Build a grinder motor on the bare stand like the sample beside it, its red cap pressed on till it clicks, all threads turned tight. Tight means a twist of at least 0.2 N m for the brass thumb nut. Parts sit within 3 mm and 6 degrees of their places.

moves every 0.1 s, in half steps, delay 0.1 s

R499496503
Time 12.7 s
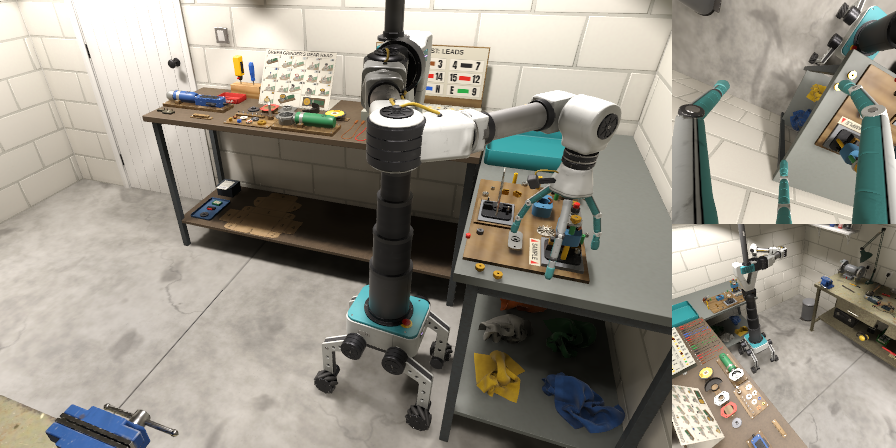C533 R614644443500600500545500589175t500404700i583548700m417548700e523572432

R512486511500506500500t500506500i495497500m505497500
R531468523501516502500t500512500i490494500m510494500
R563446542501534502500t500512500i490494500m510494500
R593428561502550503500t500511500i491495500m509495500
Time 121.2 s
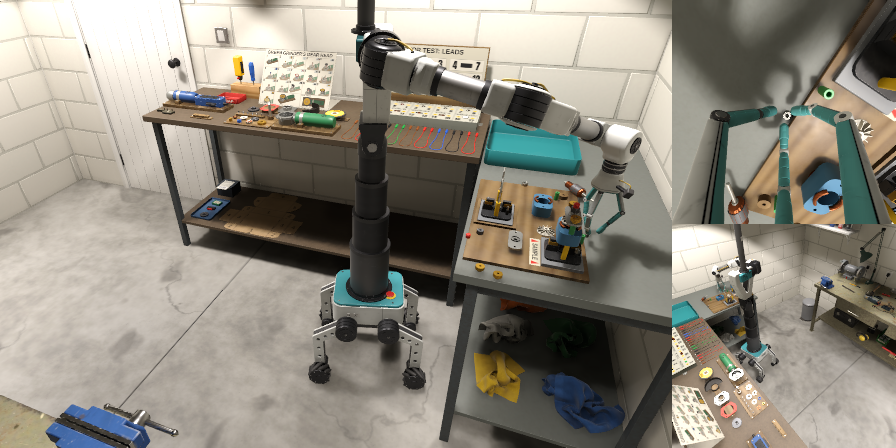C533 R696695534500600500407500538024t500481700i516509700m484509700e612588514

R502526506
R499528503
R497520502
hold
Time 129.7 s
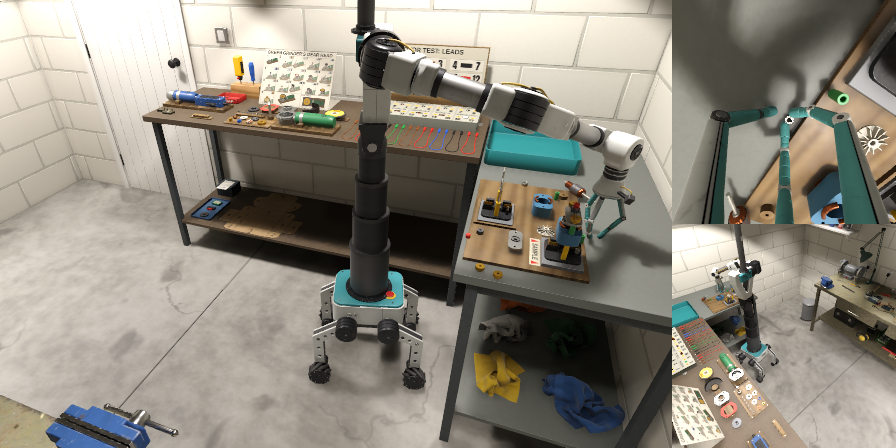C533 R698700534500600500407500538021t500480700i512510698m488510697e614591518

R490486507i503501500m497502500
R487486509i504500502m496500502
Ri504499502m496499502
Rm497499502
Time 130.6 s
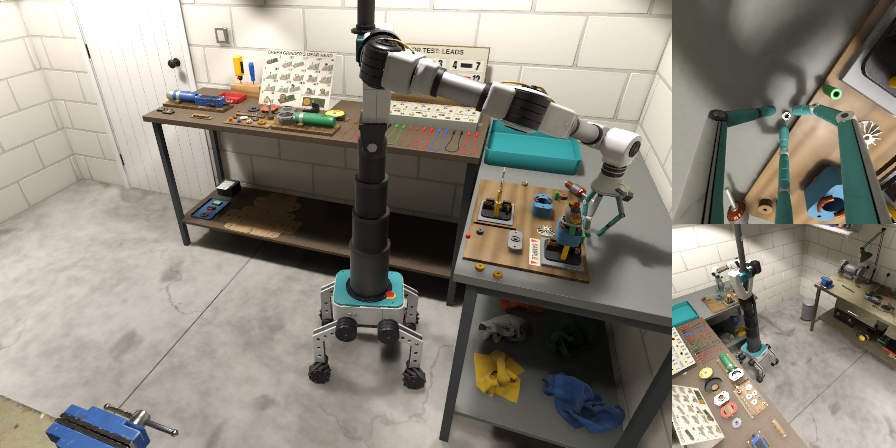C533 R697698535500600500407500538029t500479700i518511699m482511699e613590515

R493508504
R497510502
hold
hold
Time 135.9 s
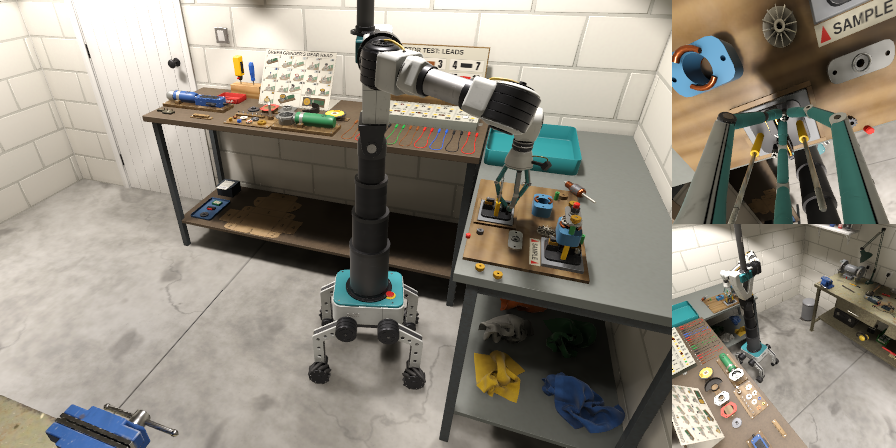C533 R638687559500600500405500470008t500491699i510505699m490503699e593579487

R497498502t500501500i499499500m501499500
R497496502t500499500i501500500m499500500
R498492501t500498500i501501500m499501500
R498478501t500498500i502501500m498501500
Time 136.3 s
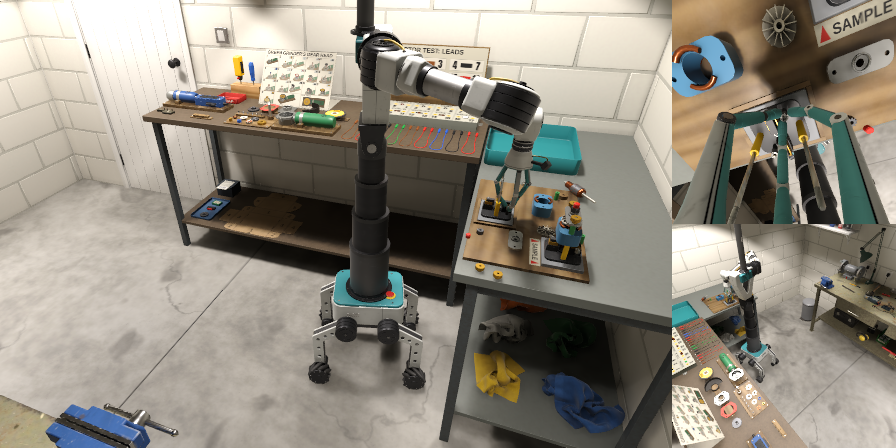C533 R638686559500600500405500470012t500489699i512506700m488504699e593579487

R499466503t500497500i502501500m498501500e493480493
R499468503t500495500i503502500m497503500e493480493
Rt500495500m498503500e499484498
Rm499503500
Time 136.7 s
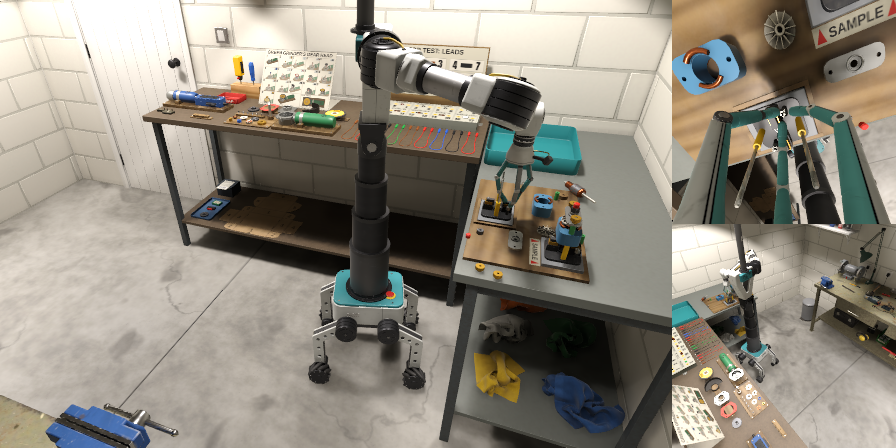C533 R638682559500600500405500470020t500484699i515508700m485507699e592576487

hold
R497496502
hold
R497486502t500494501i505503500m495504501
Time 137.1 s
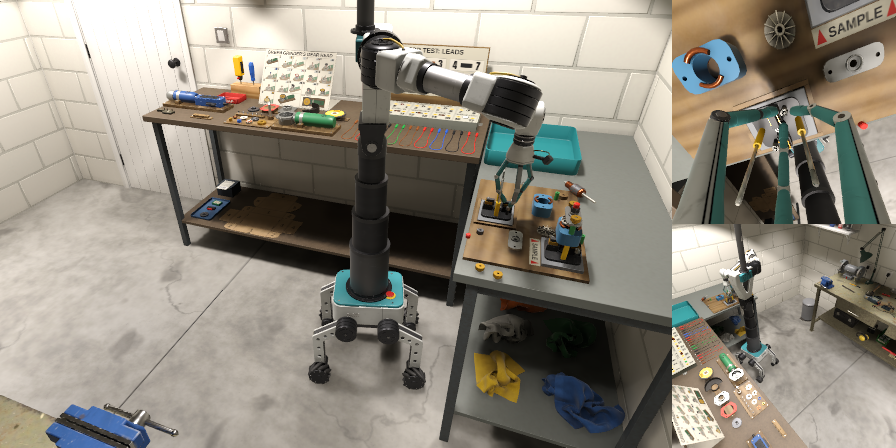C533 R638682559500600500405500470021t500483699i515508700m485508699e593576487

R499468503t500488501i510506500m490507501
R502438503499502498500t500484500i514508500m486509500
R506410506499504498500
R528390517496518498500
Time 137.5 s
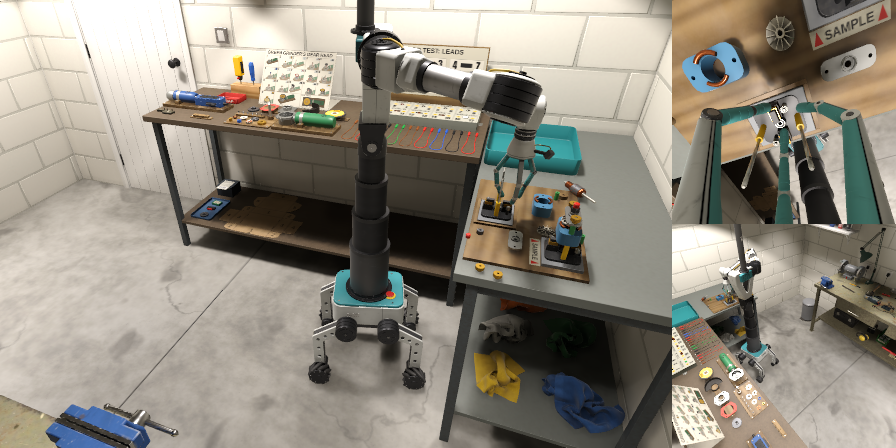C533 R639674559500600500404500471053t500467699i528516700m472517700e592572486

R562380533490540495500m498501500
R598392551485562491500e571442573
R621416564482576488500e588450598
R631446570482584483500e594466618
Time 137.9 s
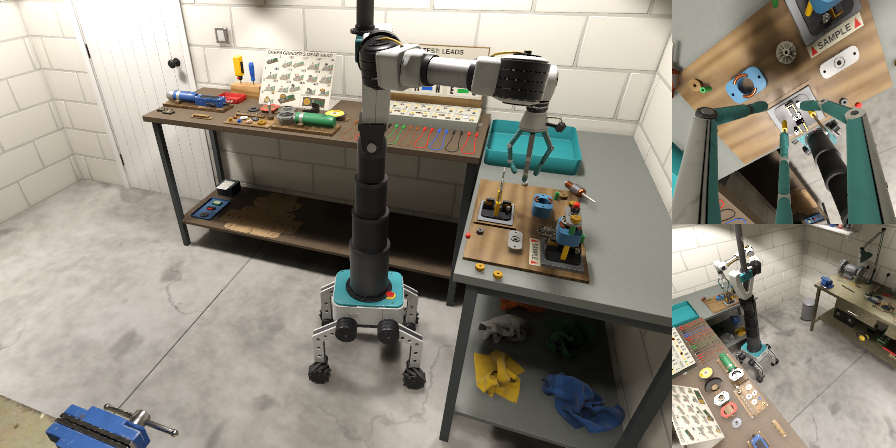C533 R653656565504600493400504500056t500465699i530517700m470518699e601562496

R634472570481586479500
R636488569484586475500
R636498569484584472500
R636500569486584468500
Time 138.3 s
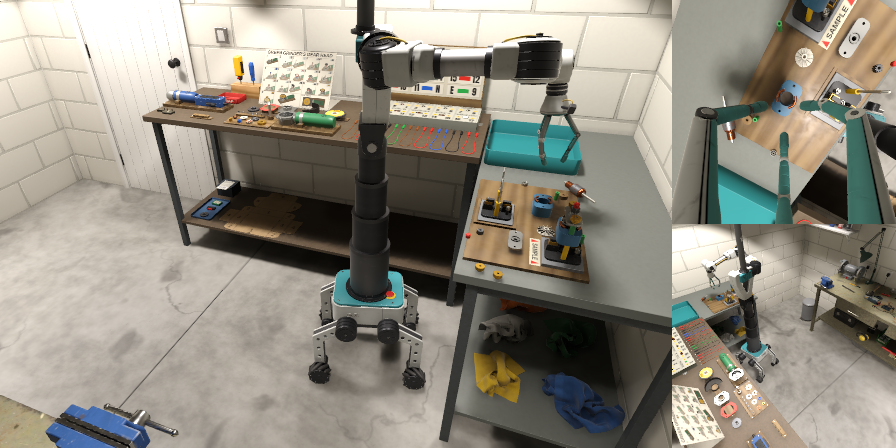C533 R676653576509598480414518548056t500465699i530517700m470518699e616561519

R635500567487584465500e556524655
R632500567489580464500e544530662
R627498563489576462500e532536670
R616500558490568463500
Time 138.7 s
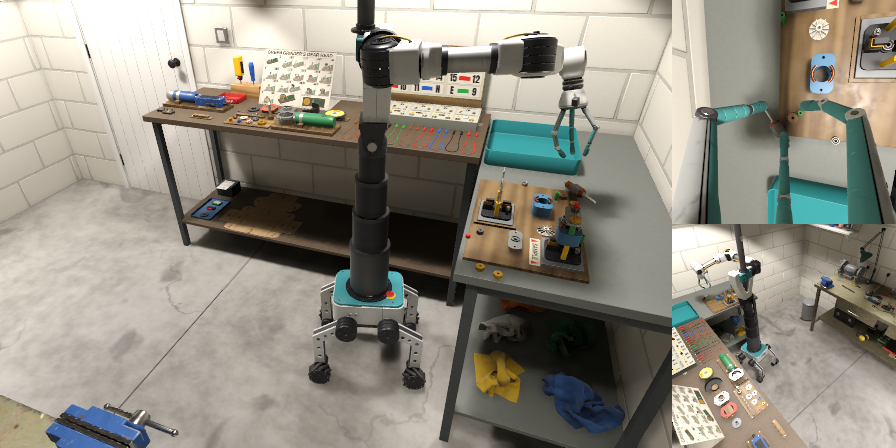C533 R700653587514593467450535579056t500465699i530517700m470518699e624566548

R598500548493558467500
R573498536494544473500
R542496520
R517498508499510491500
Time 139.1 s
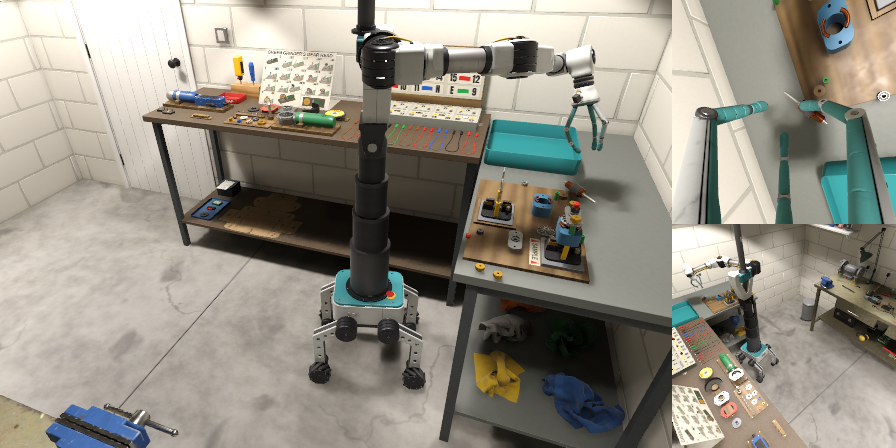C533 R714653594517590460481543588056t500465699i530517700m470518699e624574573

R502498499499502496500
hold
R497498499
hold
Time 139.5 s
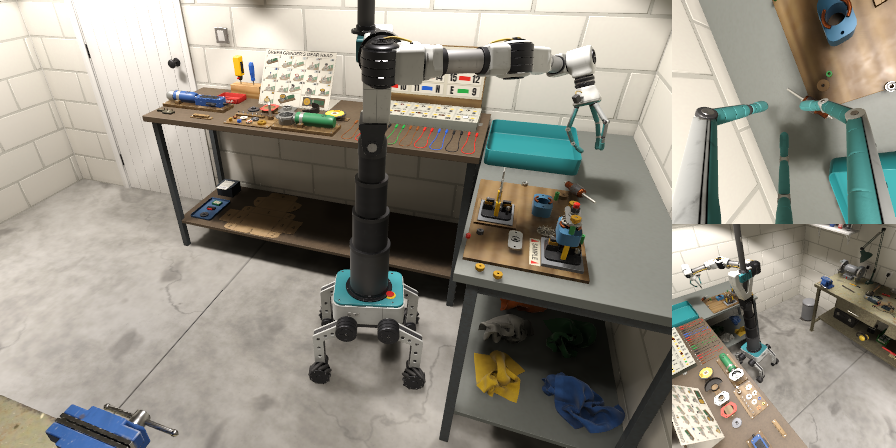C533 R715653593519589459483544588056t500465699i530517700m470518699e624574573

hold
hold
R496502501
R497514502e498540501
R497530502e497568499
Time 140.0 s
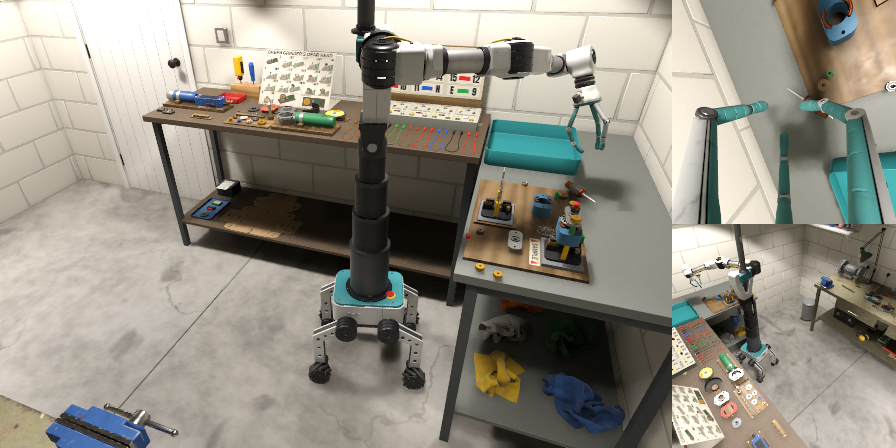C533 R715653593519589459483544588056t500465699i530517700m470518699e624575573

R497548502e497596499
R497558499e497604502
R496570501e495606508
R494564502e497592509
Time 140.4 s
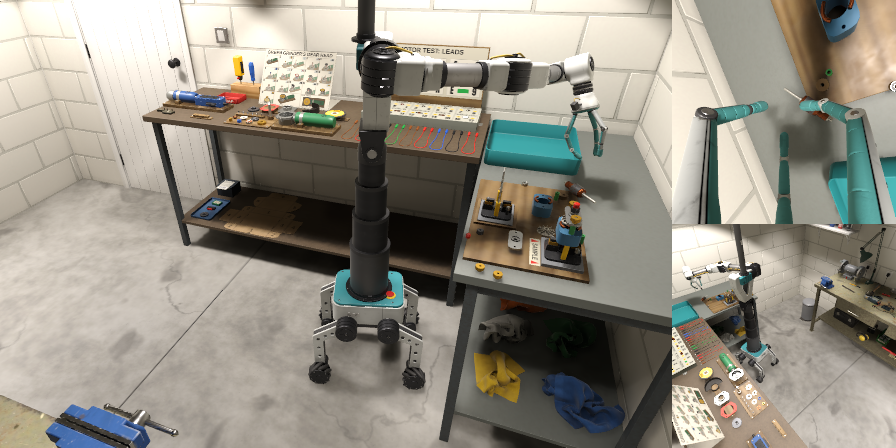C533 R715661593518590460483543588056t500465699i530517700m470518699e624592572

R497554502e498576508
R498548504e500570507
R497552502e502574506
R497552502e501576504
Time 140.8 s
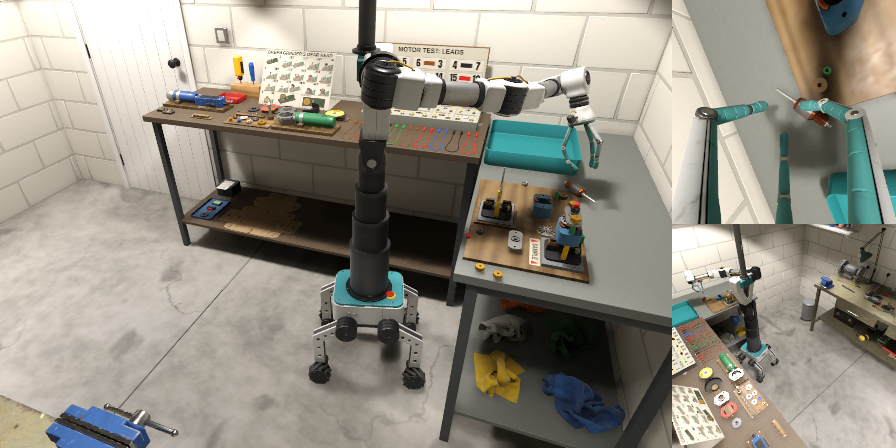C533 R715672594519589459483544588056t500465699i530517700m470518699e624605572

R497552502e502574503
R497550502e502574503
R497550502e502576503
R498544501e504576502
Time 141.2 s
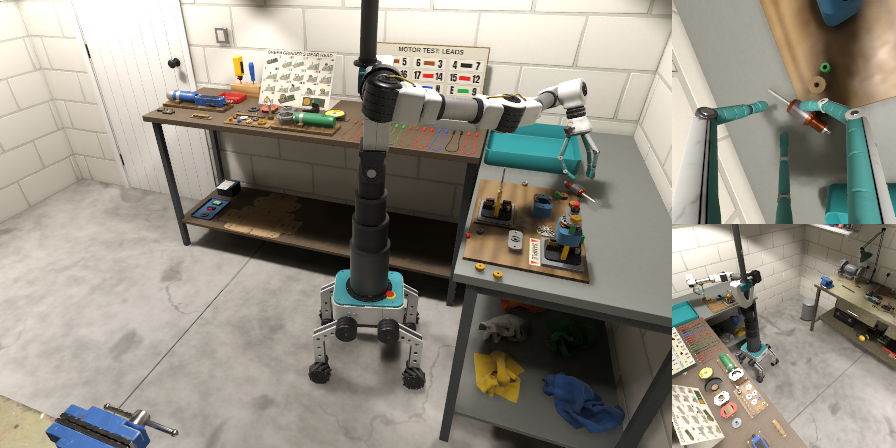C533 R715681594519589459483544588056t500465699i530517700m470518699e625618571

R496532501e504570502
Re502548506
hold
hold
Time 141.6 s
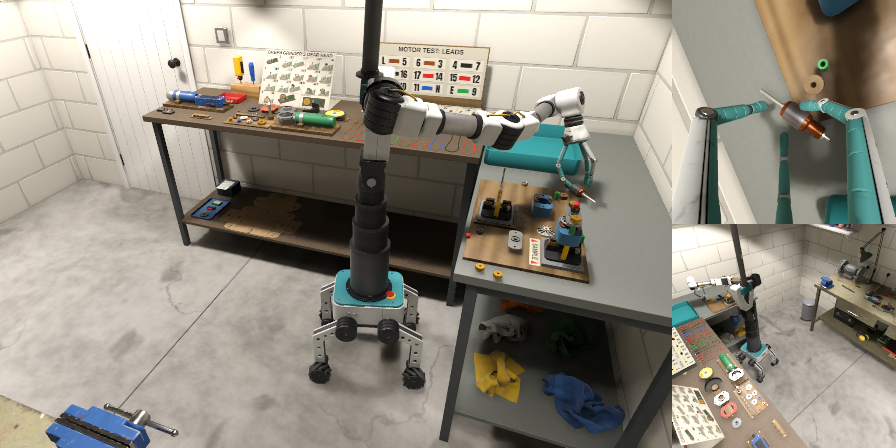C533 R715686593519590460483544588056t500465699i530517700m470518699e625627571

hold
hold
R498518501
R500534500500502500500
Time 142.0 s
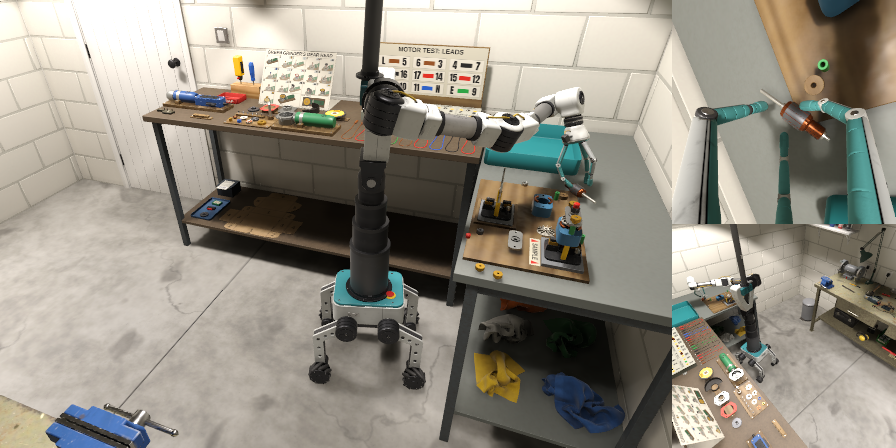C533 R715686593519589459483544588056t500465699i530517700m470518699e625627571

R498544501
R499540503
R498526501
hold
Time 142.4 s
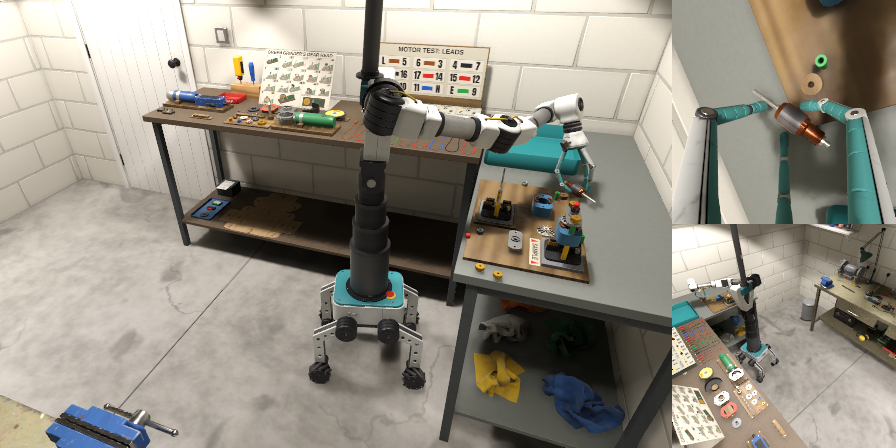C533 R715693593518589459484544588056t500465699i530517700m470518699e624630574

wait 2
Ri500501500
hold
R496500501i501501500
hold
R496500501
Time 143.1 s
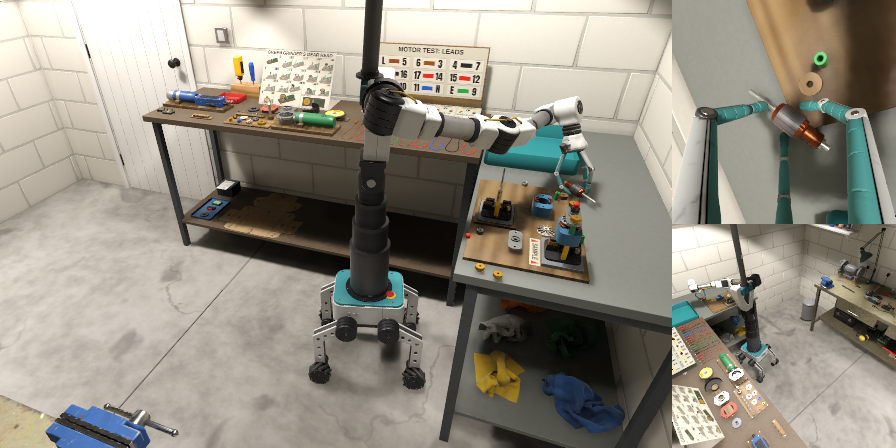C533 R715694593518590459484544588056t500465699i529517699m470518699e624630573

hold
Ri502502500
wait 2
Rt500505500i496498501m505497500
Rt500511500i491495501m509494500
Rt500503500i496498500m504497499
Rt500511497i486491496m514492496
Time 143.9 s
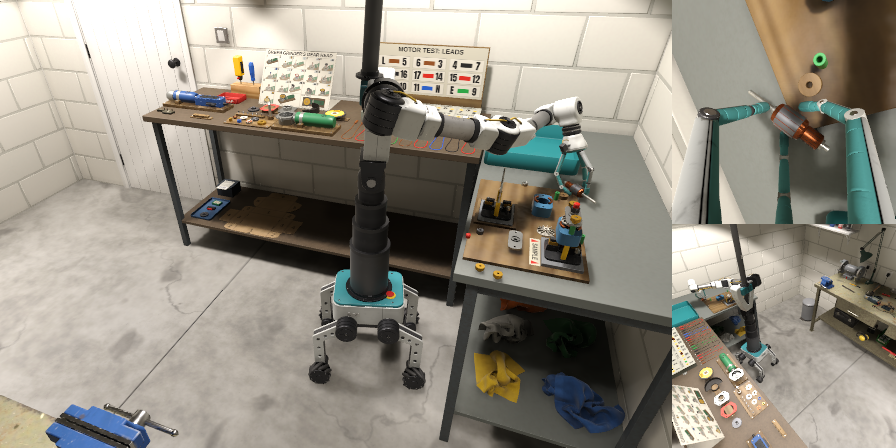C533 R715695593518590459484544589042t500473699i524514700m476514699e624630573

Rt500519494i475486491m524486491
Rt500525492i469482488m530483488
Rt500522493
R497496502t500519494i470485488m530483488
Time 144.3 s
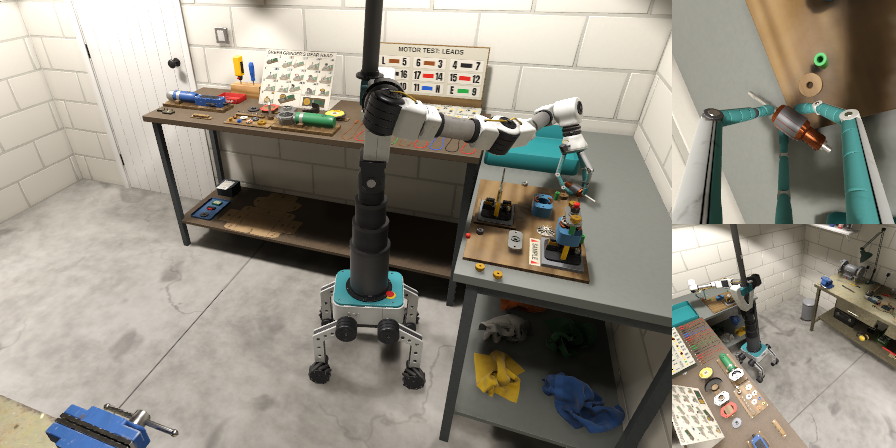C533 R715695593518589459484544588032t500480697i521510699m478511698e624630573

R497494502t500515496i469487488m532484487
R496490501i468488488
R497482499m533484487
R497474499
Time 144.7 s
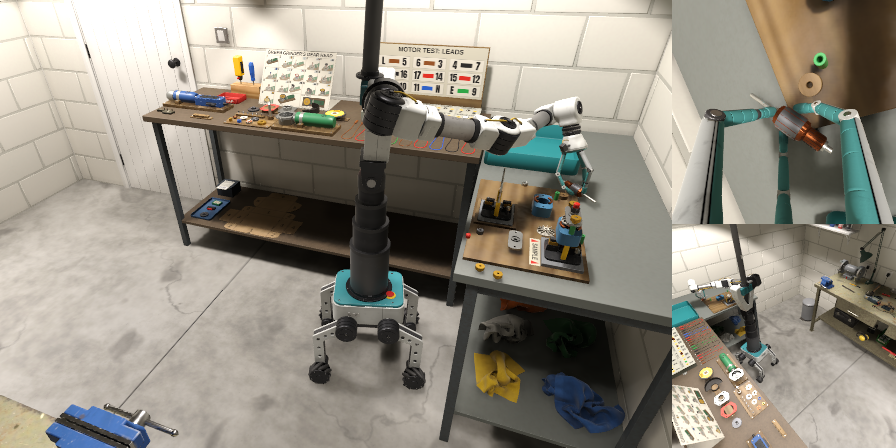C533 R715694593518589459484544588031t500482696i521511699m478512698e624630573

R497470502t500513497i467488487
hold
R495484503
Ri467488487m534485487
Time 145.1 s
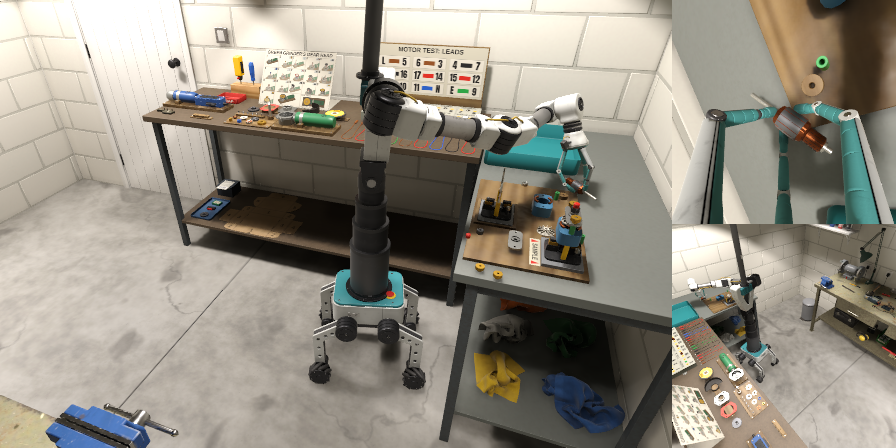C533 R715691593518589459484544588031t500482697i521512699m478512699e624629572

hold
Ri466489486
hold
Rt500511496m534486486
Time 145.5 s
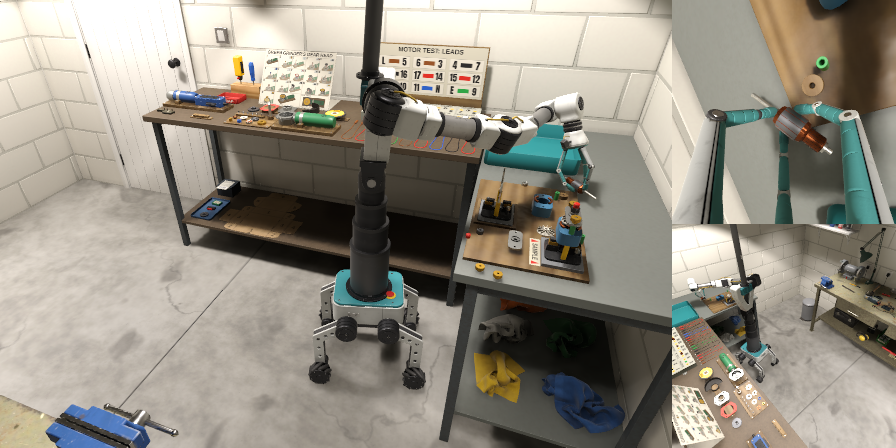C533 R715691593518589459484544588031t500483697i520513699m478513699e624629572

hold
R498492504t500511497i466489487m535487487
hold
Rt500510497i467490487
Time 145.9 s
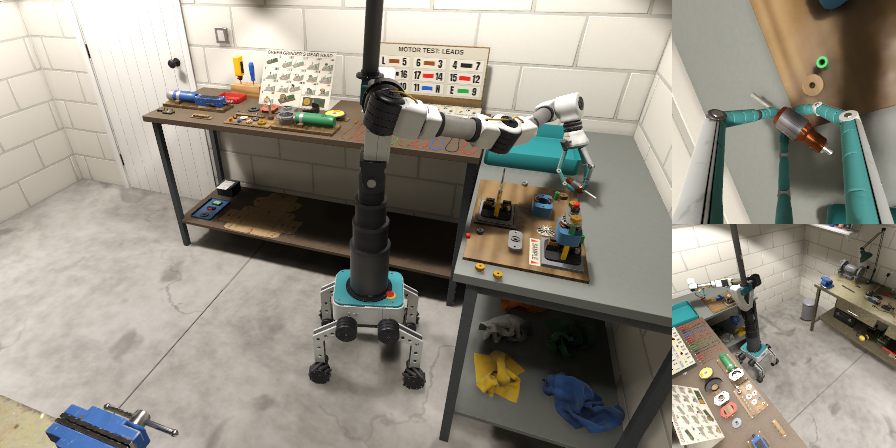C533 R715691593518589459484544588031t500483696i520513699m478513699e624629573

hold
Rt500509498i466490487m535487486
hold
hold
R494486502t500508498m536488486e497496507
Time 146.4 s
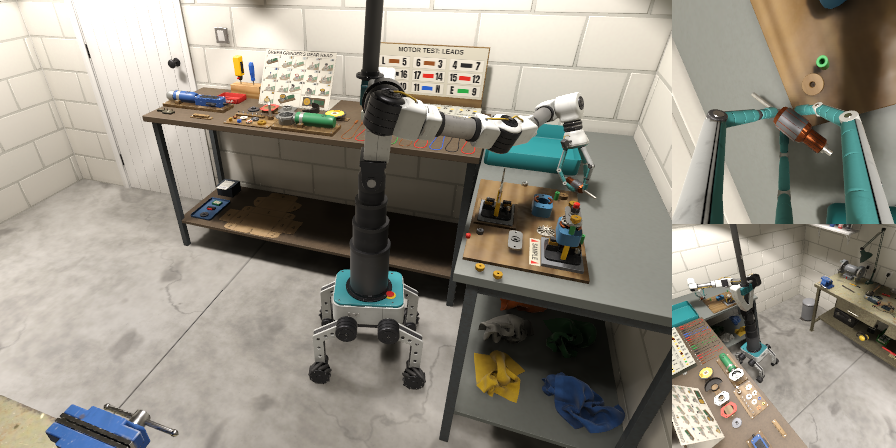C533 R715691593518589459484544588032t500483697i520514699m477513699e624629573

R494472502502500499500e493486514
R495454503t500507498i467491487e488468522
R495440503e486452530
R495430503t500505498m535489486e487440532
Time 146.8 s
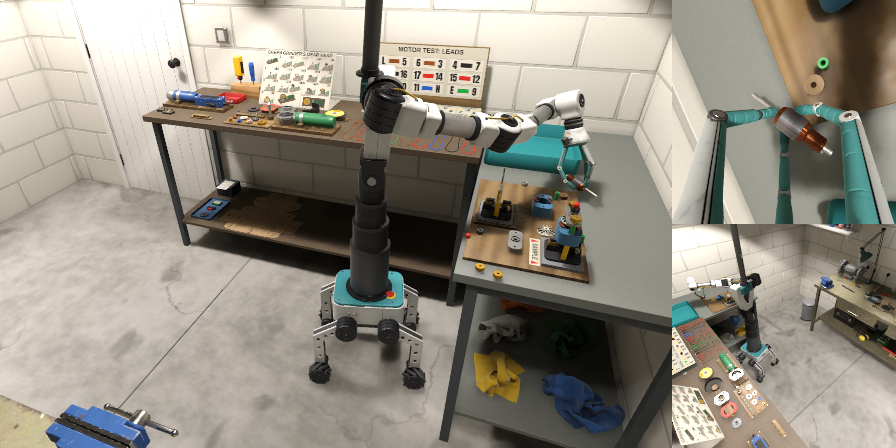C533 R715686593519590460484543589032t500483697i520514699m478514699e623625574

R497428502e489436531
R497430502t499505499i466491487m536489486e491434527
R497438502i465491486e492438524
R495442503e494442523
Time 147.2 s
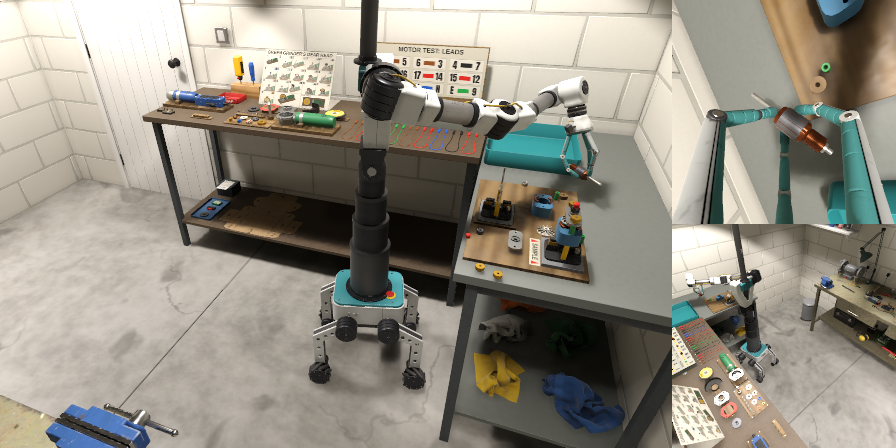C533 R715675593519590460484543589032t500483697i520514699m478514699e621615578

R495442503e494442523
R496444501t499505499m537489485e493442522
R496442501t499504499e493440522
R494442502t499504499i466492487e494440523
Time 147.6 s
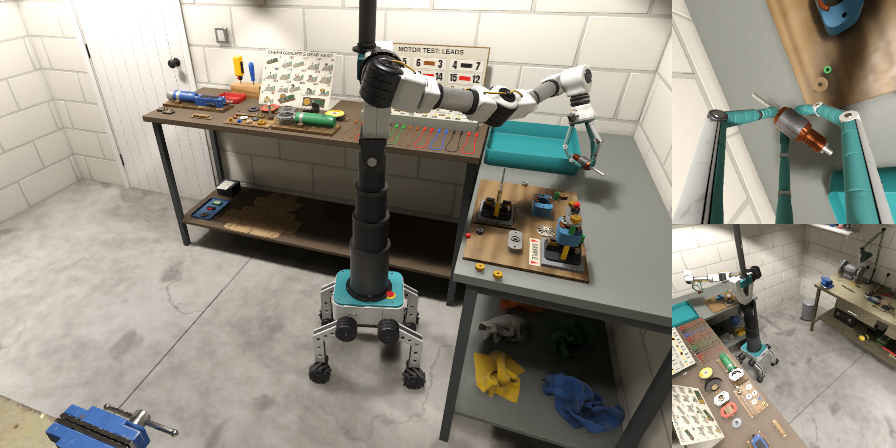C533 R715666593519590460484543589032t500483697i520514699m478514699e620606581

R495444503m536490485e494438523
R495452503t499503499i467492487e493442526
R496468501t499503499m536490486e495462525
R495482503i466491487m537490486e496478519
